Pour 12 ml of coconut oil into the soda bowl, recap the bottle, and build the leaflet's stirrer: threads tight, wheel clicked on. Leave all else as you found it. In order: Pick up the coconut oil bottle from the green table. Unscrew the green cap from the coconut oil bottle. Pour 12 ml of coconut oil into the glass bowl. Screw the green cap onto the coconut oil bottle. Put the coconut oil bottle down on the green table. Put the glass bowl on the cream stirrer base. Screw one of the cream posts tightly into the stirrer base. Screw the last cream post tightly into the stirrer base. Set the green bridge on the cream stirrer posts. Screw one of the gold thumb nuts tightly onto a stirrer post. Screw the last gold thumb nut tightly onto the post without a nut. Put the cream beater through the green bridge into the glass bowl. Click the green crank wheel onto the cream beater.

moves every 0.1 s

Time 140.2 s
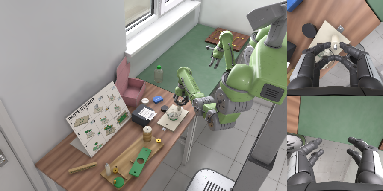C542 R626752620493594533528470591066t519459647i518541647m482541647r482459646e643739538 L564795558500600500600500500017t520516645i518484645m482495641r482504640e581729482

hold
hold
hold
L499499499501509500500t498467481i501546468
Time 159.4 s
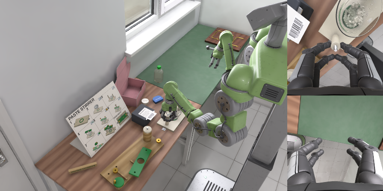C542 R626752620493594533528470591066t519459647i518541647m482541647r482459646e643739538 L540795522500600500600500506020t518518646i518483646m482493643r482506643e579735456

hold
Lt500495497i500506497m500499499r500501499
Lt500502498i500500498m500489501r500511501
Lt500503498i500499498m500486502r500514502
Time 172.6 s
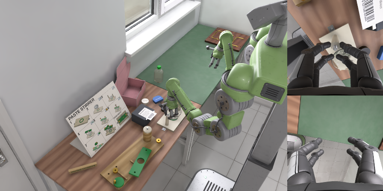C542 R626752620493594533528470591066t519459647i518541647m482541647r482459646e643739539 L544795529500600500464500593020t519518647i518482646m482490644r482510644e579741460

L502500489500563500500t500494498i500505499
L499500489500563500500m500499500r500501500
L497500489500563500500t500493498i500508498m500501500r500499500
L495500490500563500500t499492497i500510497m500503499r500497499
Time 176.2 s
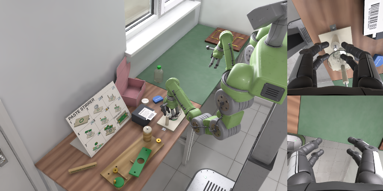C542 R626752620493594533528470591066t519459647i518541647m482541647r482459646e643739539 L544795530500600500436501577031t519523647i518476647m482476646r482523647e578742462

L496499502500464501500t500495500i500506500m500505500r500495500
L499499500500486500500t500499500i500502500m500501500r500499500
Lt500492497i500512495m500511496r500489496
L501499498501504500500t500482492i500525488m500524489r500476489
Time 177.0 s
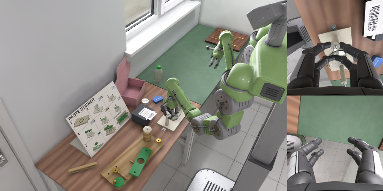C542 R626752620493594533528470591066t519459647i518541647m482541647r482459646e643739538 L544795530500600500441500581017t519516645i518484646m482495640r482505641e578742461

L504499489500563500500t499466480
L502498489500563500500r500468477
L500499489500559500500
L498499490500554500500
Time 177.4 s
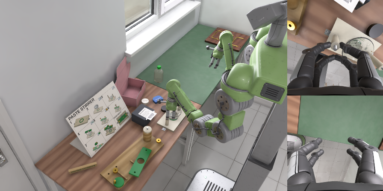C542 R626752620493594533528470591066t519459647i518541647m482541647r482459646e643739538 L545795526500600500525500597017t518516645i518484646m482495641r482504641e580740458

L498499492500544500500i500545469m500531478r500469477
L498498494500535500500
L497498494500531500500t500467481i500545470r500470478
L497499495500528500500
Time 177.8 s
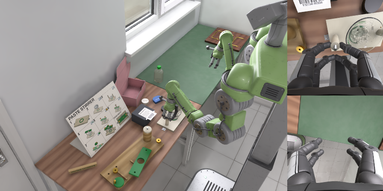C542 R626752620493594533528470591066t519459647i518541647m482541647r482459646e643739538 L543795524500600500572500569017t518516645i518484646m482495641r482505641e580739456

L499499496500518501500
L500498497
hold
Lm500530479
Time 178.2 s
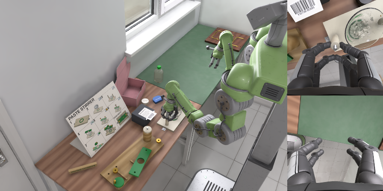C542 R626752620493594533528470591066t519459647i518541647m482541647r482459646e643739538 L543795523500600500582501557017t519516645i518484646m482495641r482505641e580738456

L500498498501501500500
L498498497501513500500
L497498496500523500500
L498498497500519500500
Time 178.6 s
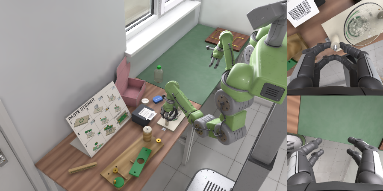C542 R626752620493594533528470591066t519459647i518541647m482541647r482459646e643739538 L542795523500600500591500542017t519516645i518484646m482495641r482505641e580738456

hold
L500498498
hold
L500498498500502500500
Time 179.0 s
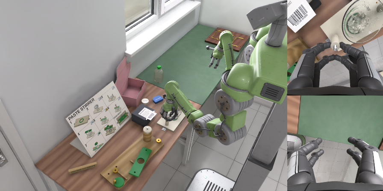C542 R626752620493594533528470591066t519459647i518541647m482541647r482459646e643739538 L542795523500600500594500535017t519516645i518484646m482495641r482505641e580738456

L498498498500513500500
L497498497501523500500
L497498497501519500500
hold
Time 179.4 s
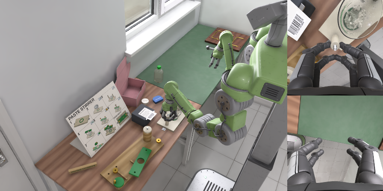C542 R626752620493594533528470591066t519459647i518541647m482541647r482459646e643739538 L541795523500600500599500515017t519516645i518483646m482495641r482505641e579737455

L500498498
hold
Lt500475487i500536480m500524485r500476485
Lt500491497i500514495m500509496r500491496
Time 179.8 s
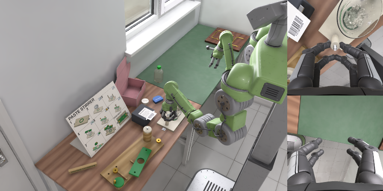C542 R626752620493594533528470591066t519459647i518541647m482541647r482459646e643739538 L541795523500600500599500512017t519516645i518483646m482495641r482505641e579737456

Lt500501500i500500501m500500501r500500501
Lt500501500i500499500m500499500r500501500
Lt500501499i500499499m500499499r500501499
Lt500501499i500498499m500499499r500501499
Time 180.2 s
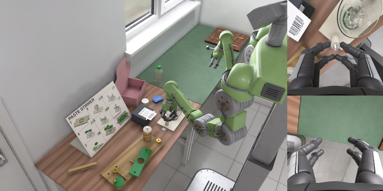C542 R626752620493594533528470591066t519459647i518541647m482541647r482459646e643739538 L541795522500600500599500512022t519519646i518481646m482493642r482507642e579737455

Lt500505500i500495500m500492501r500508501
Lt500507500i500494500m500488503r500513503
Lt500505501i500496501m500487504r500514504
Lt500501501m500490503r500511503
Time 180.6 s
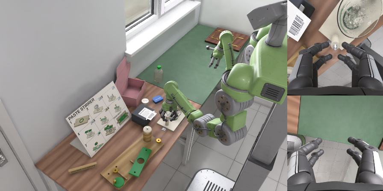C542 R626752620493594533528470591066t519459647i518541647m482541647r482459646e643739539 L541795522500600500599500512033t519525646i518476646m482483644r482517645e579737455

Lm500493502
hold
Lr500502501
hold
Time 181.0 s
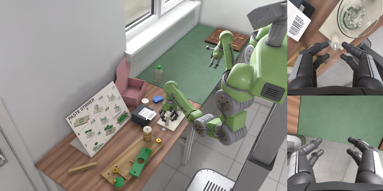C542 R626752620493594533528470591066t519459647i518541647m482541647r482459646e643739539 L541795522500600500599500512032t519524647i518476647m482477646r482523646e579737455

hold
hold
L501499499500497500500
L503500500500481500500
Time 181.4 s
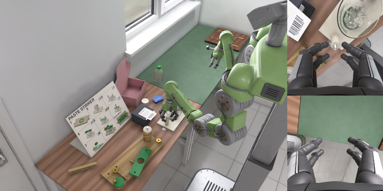C542 R626752620493594533528470591066t519459647i518541647m482541647r482459646e643739539 L541795523500600500599500514032t519524647i518476647m482476646r482524647e579737456

L506500501500463500500
L507500502500449500500
L507499504500442500500
L506499506500438500500
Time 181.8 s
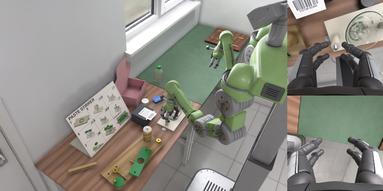C542 R626752620493594533528470591066t519459647i518541647m482541647r482459646e643739539 L543795524500600500571500571032t519524647i518476647m482476646r482524647e580739456

L505499507500438500500t499497500i500504500m500502501r500497500
L503500507500442500500t499495500i500506500m500504501r500494500
L502500506501451500500t500495500m500505500
L501499503501470500500t500495500i500505500m500506500r500494500
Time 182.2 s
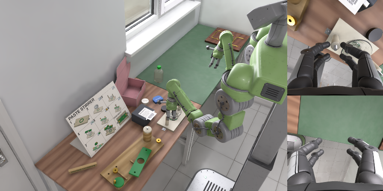C542 R626752620493594533528470591066t519459647i518541647m482541647r482459646e643739539 L545795527500600500498500600024t518520647i518480647m482479647r482520647e579741459

L501499500500489500500t500492497i500512496m500512496r500488496
Lt500484493i500523490m500523490r500478490
Lt500481491i500527486m500525487r500475487
Lt500480491i500528486m500520490r500481490
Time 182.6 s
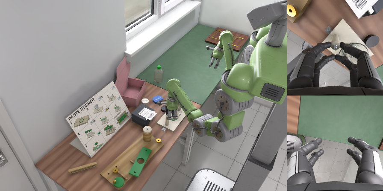C542 R626752620493594533528470591066t519459647i518541647m482541647r482459646e643739539 L545795528500600500488500599018t518517646i518483646m482494641r482506641e579741459

Lt500470483i500541474m500527482r500473482
Lt500467480i500545469m500531477r500469477
Lt500465479i500546467m500533476r500467476
Lt500466480i500546468r500468477
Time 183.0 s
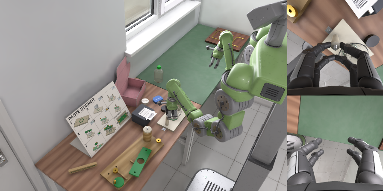C542 R626752620493594533528470591066t519459647i518541647m482541647r482459646e643739538 L545795528500600500488500599017t518516646i518484646m482495641r482505641e579741459

hold
Lm500532477
hold
hold
